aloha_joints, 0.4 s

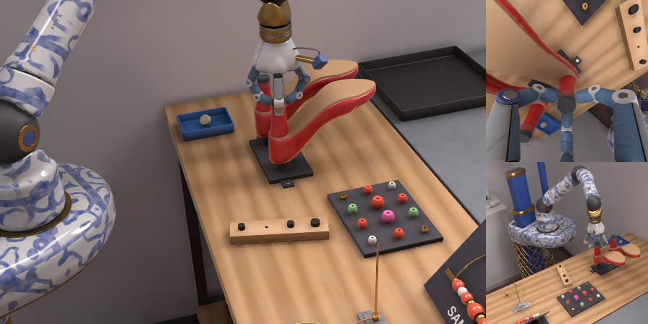R joints -26 49 -70 86 47 79 138, 547 -133 159, 1 2 -100, -99 10 0, 29, tips 0 -23 131, 18 11 132, -20 12 132. Torso joints 478. Camera -219 -1166 857, 46 71 -54, 81 -58 -7
[-0.446, 0.851, -1.225, 1.495, 0.827, 1.378, 2.404, 0.21, 0.000, -0.023, 0.131, 0.018, 0.011, 0.132, -0.020, 0.012, 0.132, 0.478]

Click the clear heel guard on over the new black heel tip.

[-0.444, 0.852, -1.224, 1.492, 0.826, 1.381, 2.406, 0.30, 0.000, -0.031, 0.132, 0.027, 0.015, 0.133, -0.027, 0.016, 0.134, 0.478]
